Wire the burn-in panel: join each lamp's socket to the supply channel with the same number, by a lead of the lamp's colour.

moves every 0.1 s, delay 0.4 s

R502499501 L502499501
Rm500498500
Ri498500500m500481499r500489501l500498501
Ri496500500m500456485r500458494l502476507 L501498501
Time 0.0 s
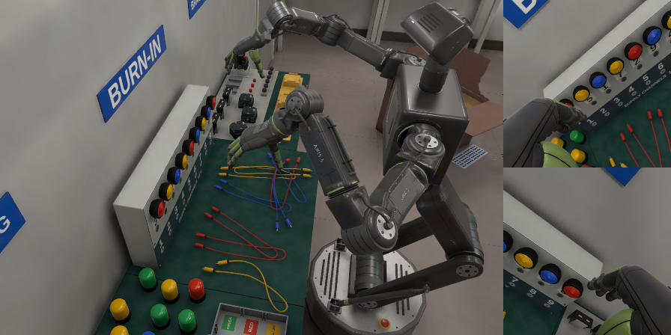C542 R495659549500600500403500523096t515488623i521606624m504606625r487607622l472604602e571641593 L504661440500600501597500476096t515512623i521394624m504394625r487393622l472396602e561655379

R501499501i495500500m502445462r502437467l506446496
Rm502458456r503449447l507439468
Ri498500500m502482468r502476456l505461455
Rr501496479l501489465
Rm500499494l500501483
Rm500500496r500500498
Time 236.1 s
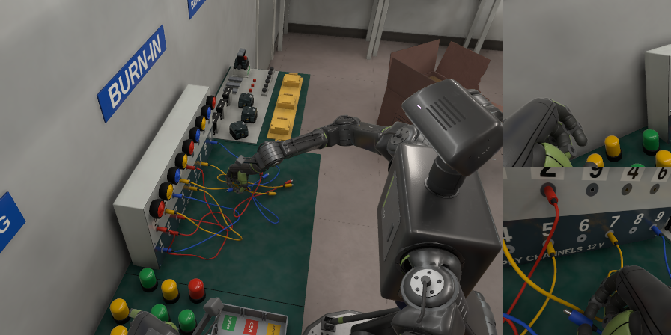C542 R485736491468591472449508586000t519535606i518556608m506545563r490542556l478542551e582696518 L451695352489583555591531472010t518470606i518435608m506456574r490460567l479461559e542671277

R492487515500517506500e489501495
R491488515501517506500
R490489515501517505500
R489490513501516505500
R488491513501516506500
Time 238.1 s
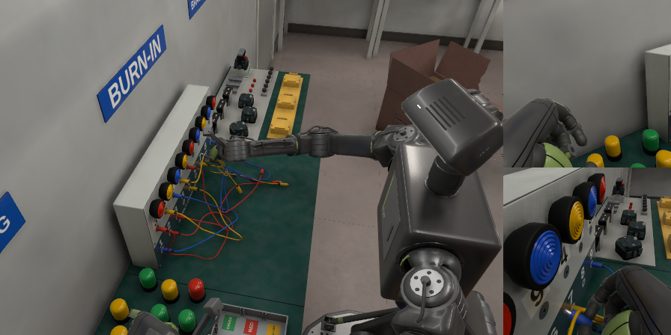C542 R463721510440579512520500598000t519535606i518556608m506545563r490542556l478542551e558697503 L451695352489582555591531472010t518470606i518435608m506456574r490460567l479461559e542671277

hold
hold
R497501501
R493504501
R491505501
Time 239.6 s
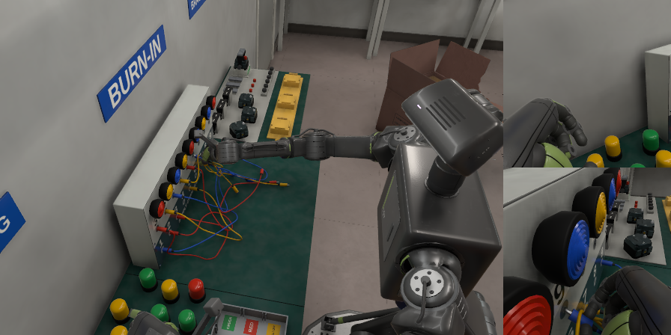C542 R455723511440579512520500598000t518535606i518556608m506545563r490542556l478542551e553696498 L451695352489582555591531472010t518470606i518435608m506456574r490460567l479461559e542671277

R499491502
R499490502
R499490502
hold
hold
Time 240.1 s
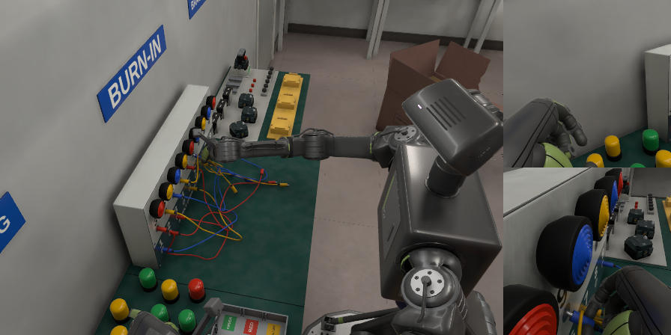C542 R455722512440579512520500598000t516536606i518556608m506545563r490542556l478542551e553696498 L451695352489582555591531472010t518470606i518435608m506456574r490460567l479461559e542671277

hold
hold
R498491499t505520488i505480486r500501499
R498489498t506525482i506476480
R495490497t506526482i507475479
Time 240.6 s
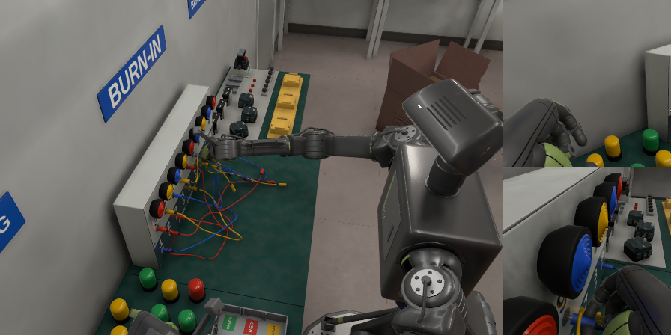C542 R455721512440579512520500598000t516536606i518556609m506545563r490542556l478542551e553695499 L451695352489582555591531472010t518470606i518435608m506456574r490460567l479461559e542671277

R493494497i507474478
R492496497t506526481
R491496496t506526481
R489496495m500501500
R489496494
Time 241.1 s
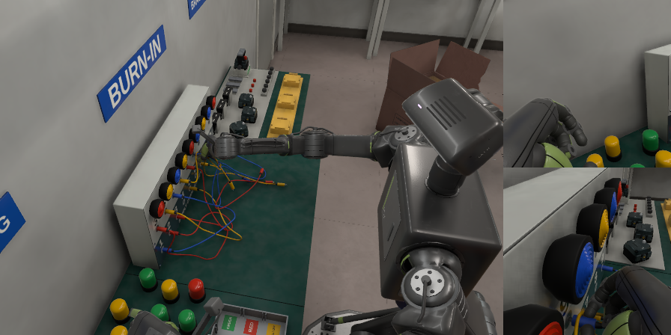C542 R455719512440579512520500598000t516536606i518557610m506545563r490543556l478542551e552694498 L451695352489583555591531472010t518470606i518435608m506456574r490460567l479461559e542671277

R490497494
hold
R494496495
hold
hold
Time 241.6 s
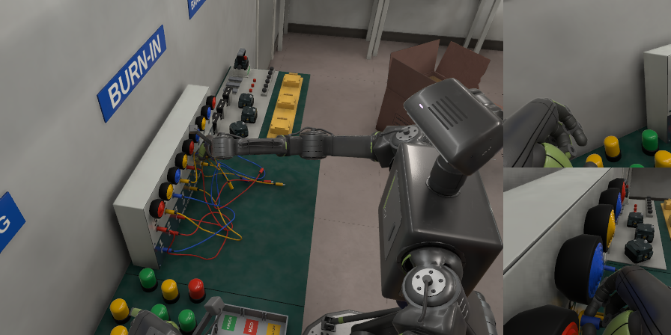C542 R452719511441579513521500598000t515538605i518559610m506545563r490543556l478542551e549693496 L451695352489583555591531472010t518470606i518435608m506456574r490460567l479461559e542671277

R497497498500499501500t507523483i507472478
R500499500500500500500t505517489i505478484m500499502r500499502l500499501
R500499501t504504498i502493494m500498507r500498506l501499503
R501499500t503493501i500504498m500499507l501498507
R505496498t502491502i499506498m500499508
R511493497t502490502i499507499m500500502r500500502l500499504
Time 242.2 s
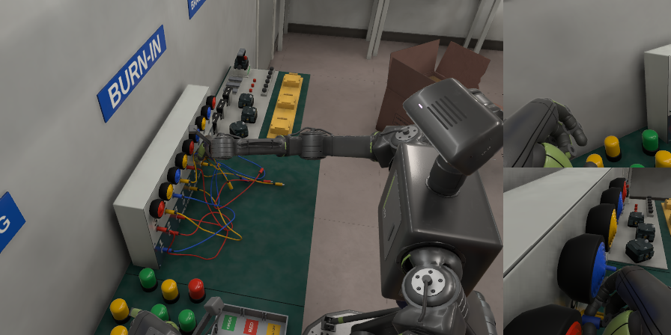C542 R452719511440579513521500598000t515538606i518559610m506545563r490543556l478541551e550694496 L451695352489583555591531473010t518470606i518435608m506456574r490460567l479461559e542671277

R519491497t501492501i499506500m500500502r500500502e511500513
R525490497i500501500m500500502r500500502l500500502
R525491498499498499500t500500499r500500502
R522494499499496498500t499502499r500500502
R518496500500493498500t499503499
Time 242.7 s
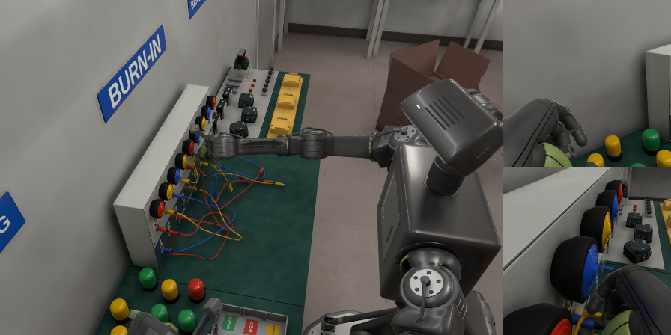C542 R456717510440579513521500598012t518528607i517566607m506543572r490541563l479539558e553694499 L451695351489582555591531473010t518470606i518435608m506456574r490460567l479461559e542671277

R516498500500490497500r500499501
R517498501499487496500t500501500
R520498501499484495500r500500501
R521498503500483494500
R521499505500483494500
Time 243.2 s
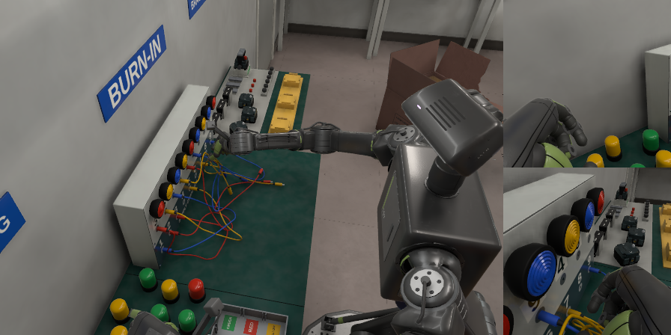C542 R468714509442582505509500600010t517529606i518565607m506543574r490540565l479539560e562695507 L451695352489582555591531472010t518470606i518435608m506456574r490460567l479461559e542671277

R521500507500483495500e529487521
R521501508501482495500
R520501509502482495500
R520502510502482495500
R519501511502483495500
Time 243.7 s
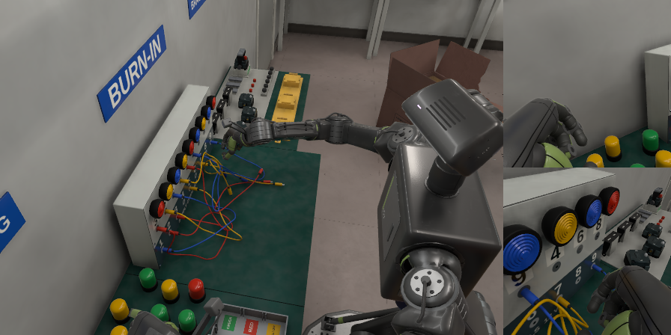C542 R478714510451586490481500598010t518529606i518565607m506543574r490540566l479539560e577691518 L451695352489582555591531472010t518470606i518435608m506456574r490460567l479461559e542671277

R518502512502483495500
R517501511502484495500
R516501511502485496500
R514501510502487497500
R513502509502490498500
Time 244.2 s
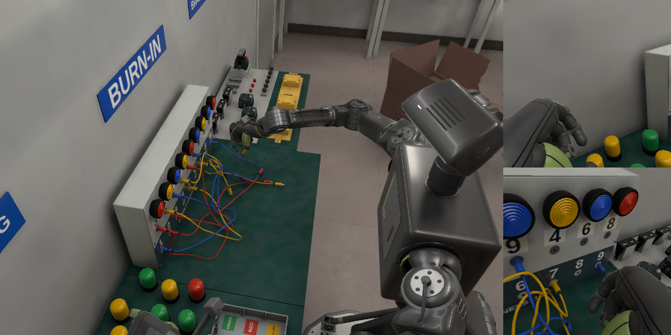C542 R490716516466592479447500585010t518529606i518565607m506543574r490540566l479539560e592683526 L451695352489583555591531472010t518470606i518435608m506456574r490460567l479461559e542671277

R511501508502493498500
R510500507501496499500
R507500504
hold
hold
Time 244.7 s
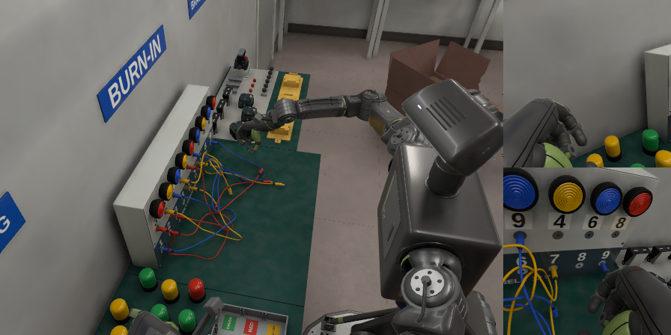C542 R496717521475594477432500573010t518529606i518565607m506543574r490540566l479539560e601677529 L451695352489583555591531472010t518470606i518435608m506456574r490460567l479461559e542672277

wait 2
R500501496501498500500
R500503493502496499500
R500503491503494498500
R500502492504492498500
R500503491505489498500
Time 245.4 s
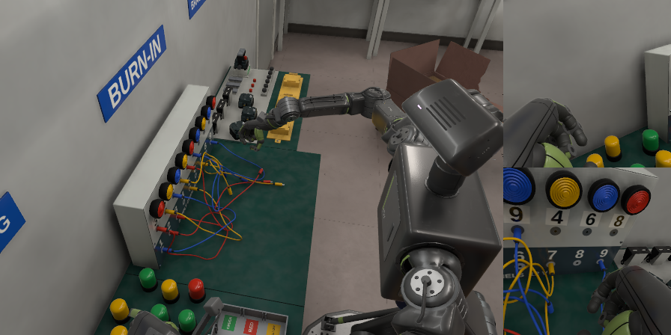C542 R497718521475594476431500573010t518529606i518565607m506543574r490540566l479539560e603676529 L451695352489583555591531472010t518470606i518435608m506456574r490460567l479461559e542672277

R500503491506486498500
R500503491507484498500
R500503492507484497500
R500503491508484498500
R499503491508484499500
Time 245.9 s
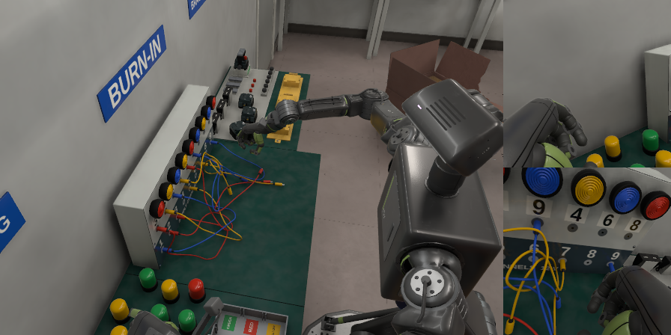C542 R497720517482596480421498561010t518529606i518565607m506543574r490540566l479539560e601677529 L451695352489583555591531472010t518470606i518435608m506456574r490460567l479461559e542672277

R499503491508484499500
R500503491508484499500
R500503491508484500500
R500503491507483501500
R500504491507483501500
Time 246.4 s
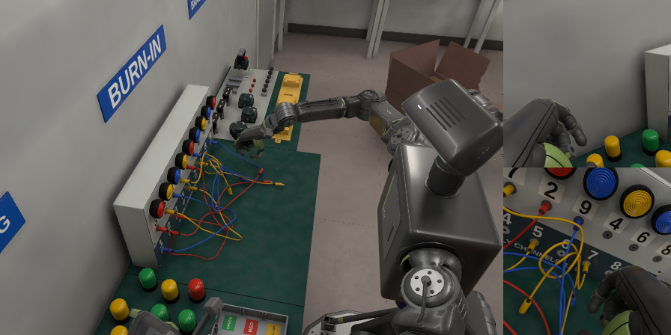C542 R497722512490599491405494531010t518529606i518565607m506543574r490540566l479539560e599678528 L451695352489583555591531472010t518470606i518435608m506456574r490460567l479461559e542672277

R500504492508484501500
R499504492508484502500
R499504492507483502500
R499505492507483502500
R499505492507484503500
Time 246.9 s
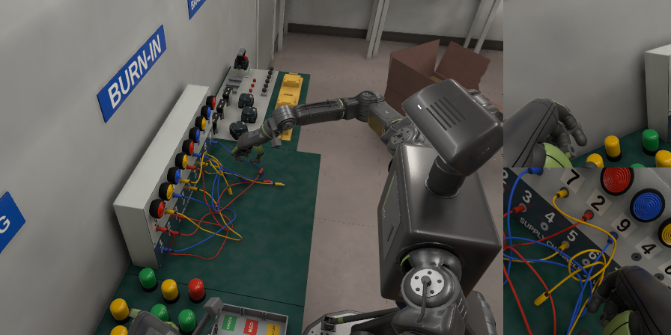C542 R496725508491600503400491500010t518529606i518565607m506543574r490540566l479539560e598679528 L451695352489583555591531472010t518470606i518435608m506456574r490460567l479461559e542672277

R499505493507484504500
R499505493507484504500
R499506493507484504500
R499506493506483504500
R499506494506483504500e498499500
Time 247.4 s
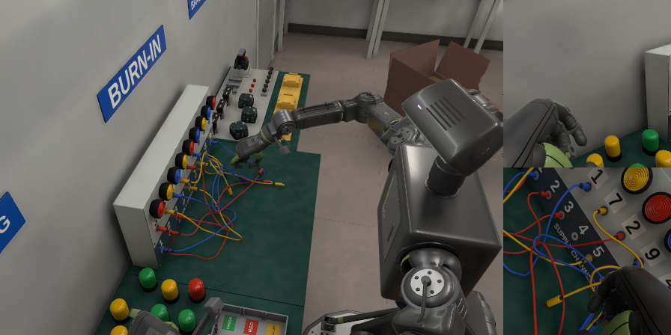C542 R495728504484598512405488471010t518529606i518565607m506543574r490540566l479539560e598679528 L451695352489583555591531472010t518470606i518435608m506456574r490460567l479461559e542672277

R499506495506483505500
R498506495506483505500
R498507495505484505500
R498507495505484506500
R499507496505483506500
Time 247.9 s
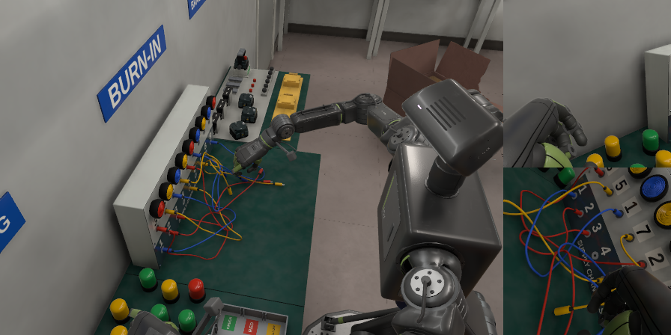C542 R493731501471594517422487439010t518529606i518565607m506543574r490540566l479539560e597680528 L451695352489583555591531472010t518470606i518435608m506456574r490460567l479461559e542671277

R498507497505483506500
R497507498504483506500
R498508498504483506500
R498508498504484507500
R498507499503486506500
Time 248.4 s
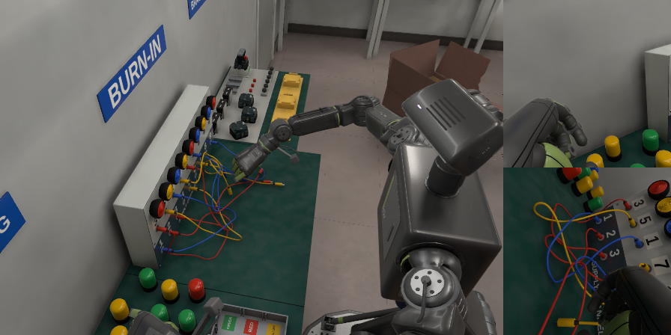C542 R491735499456589515445486418010t518529606i518565607m506543574r490540566l479539560e596683527 L451695352489583555591531472010t518470606i518435608m506456574r490460567l479461559e542671277

R498507500502488505500
R497508500502491504500
R497509500502493503500
R497509501
R497509501
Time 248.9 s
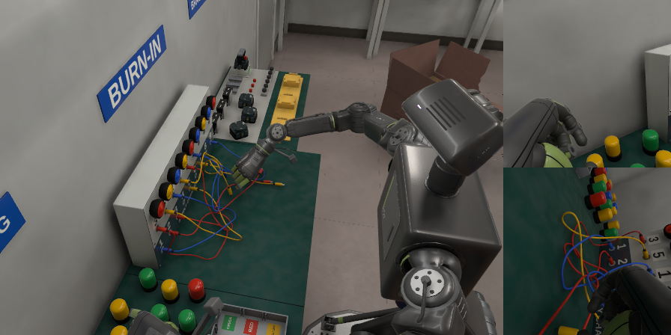C542 R489739498445583506469487406010t518529606i518565607m506543574r490540566l479539560e594689524 L451695352489583555591531472010t518470606i518435608m506456574r490460567l479461559e542671277

R498506501
hold
hold
hold
R497501501
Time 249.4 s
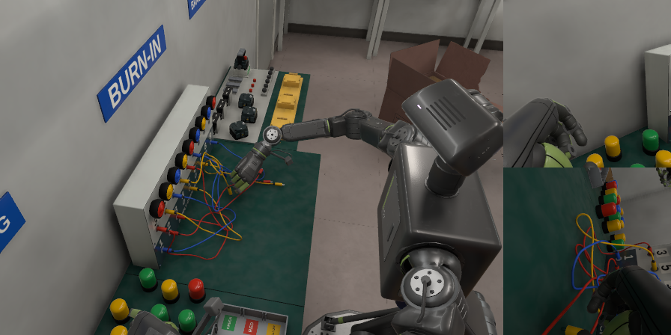C542 R487745498442581503477488403010t518529606i518565607m506543574r490540566l479539560e591693522 L451695352489583555591531472010t518470606i518435608m506456574r490460567l479461559e542671277

R493504501
R489506502
R486507503500500499500
R488505502
R492503501
R497501501
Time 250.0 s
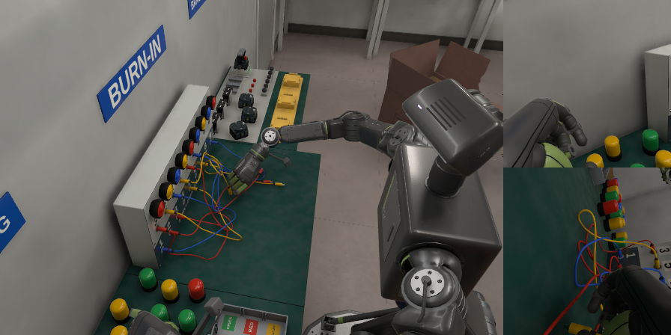C542 R484747498442581503477488403010t518529606i518565607m506543574r490540566l479539560e588695520 L451695352489583555591531472010t518470606i518435608m506456574r490460567l479461559e542671277

hold
hold
hold
hold
hold
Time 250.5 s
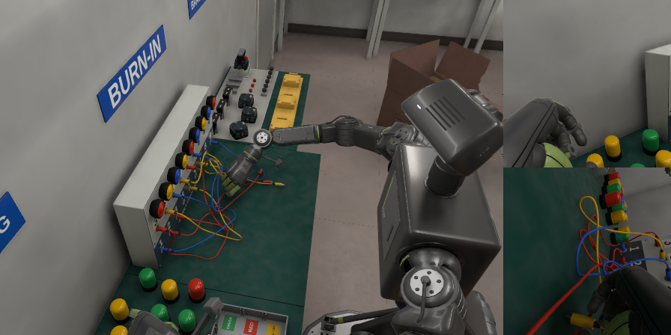C542 R480749499443582503477488403010t518529606i518565607m506543574r490540566l479539560e583697518 L451695352489583555591531472010t518470606i518435608m506456574r490460567l479461559e542671277

R498500499
R495501499
R496501499
hold
hold
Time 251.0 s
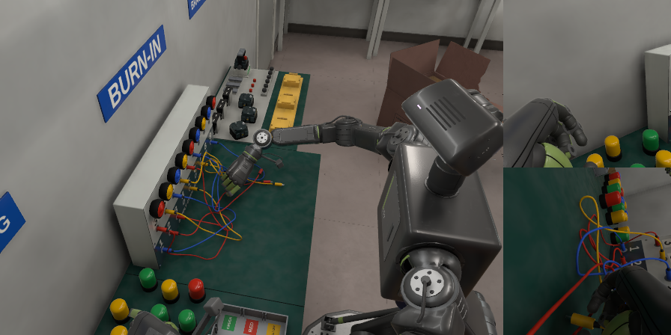C542 R480749499443582503477488403010t518529606i518565607m506543574r490540566l479539560e583697518 L451695352489583555591531472010t518470606i518435608m506456574r490460567l479461559e542671277

hold
hold
hold
hold
hold
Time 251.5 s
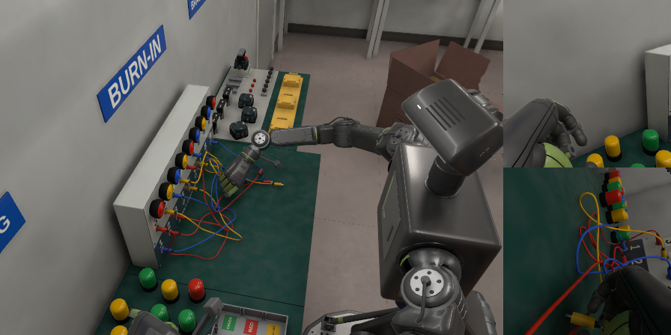C542 R478749499443582503477488403010t518529606i518565607m506543574r490540566l479539560e581697517 L451695352489583555591531472010t518470606i518435608m506456574r490460567l479461559e542671277

Rt500501500
R499500500t500505500i500496500
R498501500
R498500500i501495500
Ri501495500e498497501
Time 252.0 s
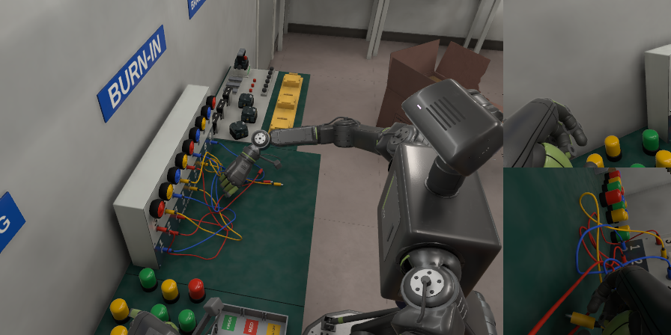C542 R478749499443582503477488403010t518529606i518565607m506543574r490540566l479539560e581697517 L451695352489583555591531472010t518470606i518435608m506456574r490460567l479461559e542671277

Rt500501500
Rt500497500i499500500
Rt500501499i500497499r500500499l500500499
Rt501505497i501494497m500500497r500500497l500500497
Rt501508496i502492496l501500497
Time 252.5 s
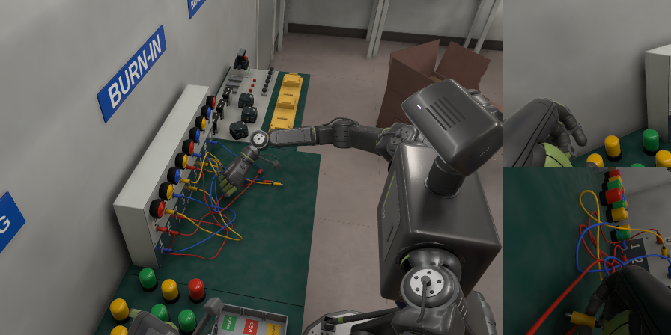C542 R477750499443582504477488403002t518534606i519559608m506543574r490540566l479539560e580697517 L451695352489583555591531472010t518470606i518435608m506456574r490460567l479461559e542672277

Rm500500497r500500497
Ri501493497m500500497r500500497l501501498
Rm500500497l501500498
Rm500500497r500500497l500500498
R502498500t501510496i502490495m500500497r500500497l500500498
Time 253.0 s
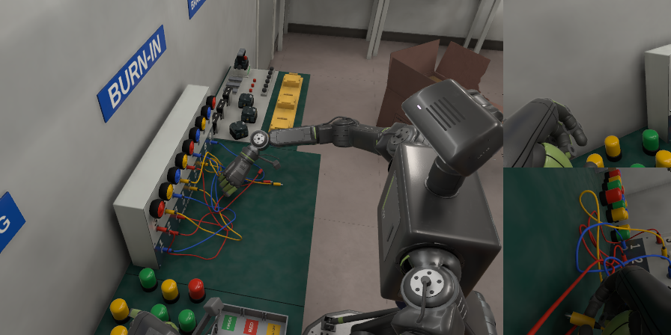C542 R477750499443582503477488403000t518535605i519557607m506543571r490540563l479539557e580697517 L451695352489583555591531472010t518470606i518435608m506456574r490460567l479461559e542672277

R504494499t502516492i503486491m500500497l500500498
R506489498t502517491i503485490m500500497r500501497l500501498
R507486498500502500500i503484490l500501498
R508486498499504499500m500501498
R507489498498507497500r499501499l500501499
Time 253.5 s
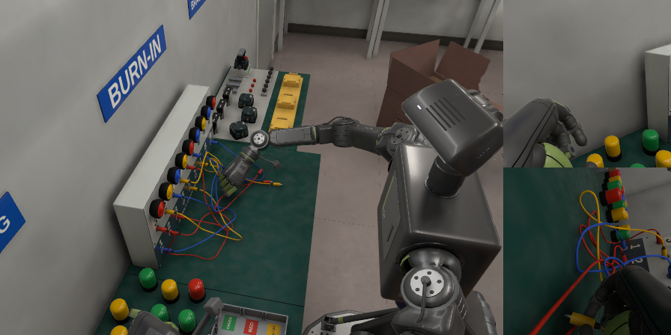C542 R478749499443582503477488403000t518535606i519557607m507543566r490540559l479540554e581696517 L451695352489583555591531472010t518470606i518435608m506456574r490460567l479461559e542672277

R505490497498510496500
R504490497497513496500
R505491498497514495500m500501499r500501499
R505491498496516494500
R504491497496517494500
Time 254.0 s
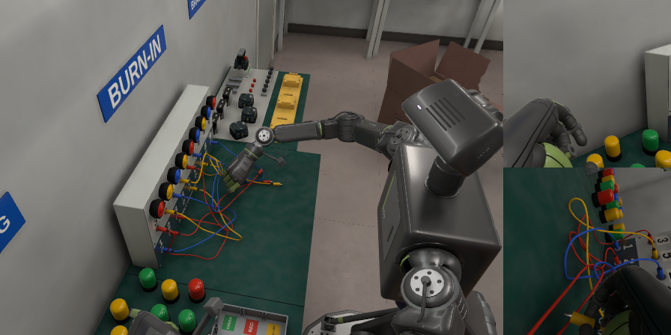C542 R481743498446584508467487407000t518536606i519556608m507544563r490542557l478541551e586692521 L451695352489583555591531472010t518470606i518435608m506456574r490460567l479461559e542672277

R504492496495517494500
R504492496494517495500
R504491496494517495500e501491503
R504491496494517495500
R504492496494517495500
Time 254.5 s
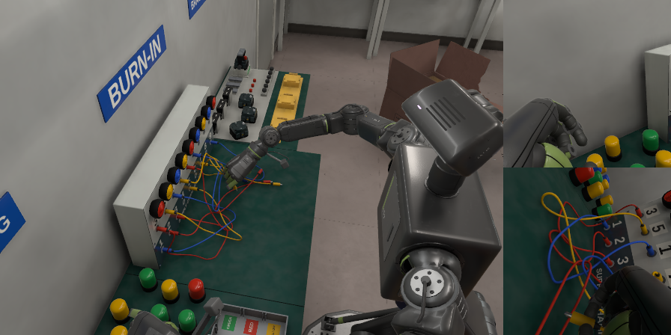C542 R483739497459590515440486421000t518536606i519556608m507545562r490542556l478541551e588686524 L451695352489583555591531472010t518470606i518435608m506456574r490460567l479461559e542672277

R504492496493517495500
R503492495493518496500
R503492495493518497500
R503492494493517497500
R503492495493517497500
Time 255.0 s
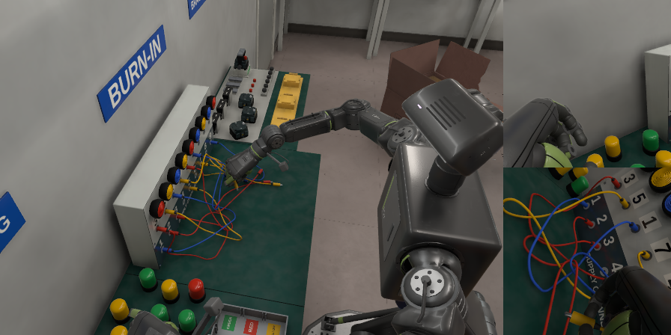C542 R485735494473595516418485445000t518536606i519556608m507545562r490542556l478541551e589684525 L451695352489583555591531472010t518470606i518435608m506456574r490460567l479461559e542671277

R503493494493517497500
R502494494493517498500
R502493493492517499500
R502494493492517499500
R502494493492517499500
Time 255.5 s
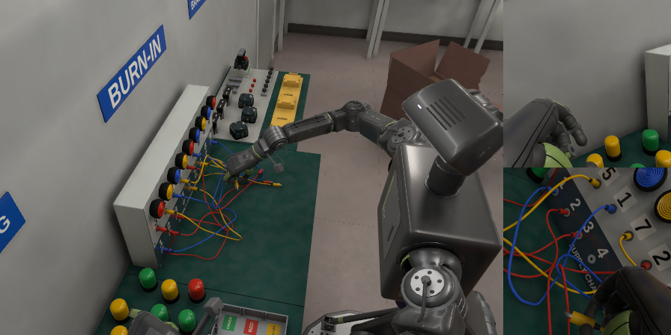C542 R487732491483598510404486476000t518536606i519556608m507545562r490542556l478541551e588686524 L451695352489583555591531472010t518470606i518435608m506456574r490460567l479461559e542671277

R502494493492517499500
R501494493492517500500
R501494493493517501500e493505496
R500495492493517501500
R499495492492517501500
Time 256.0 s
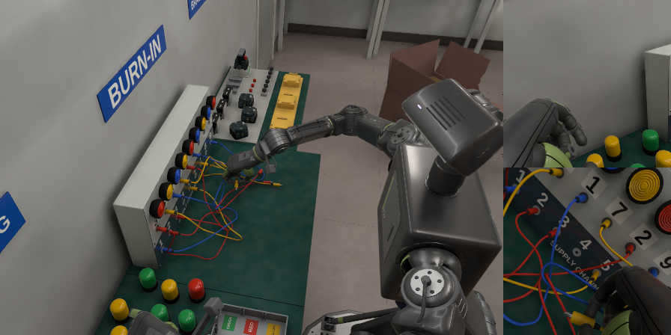C542 R488730488486599502401486506000t518536606i519556608m507545562r490542556l478541551e586690522 L451695352489583555591531472010t518470606i518435608m506456574r490460567l479461559e542671277

R499495492492516502500
R498495493493517503500
R497496493493517503500
R496497493493516503500
R495497494493516503500
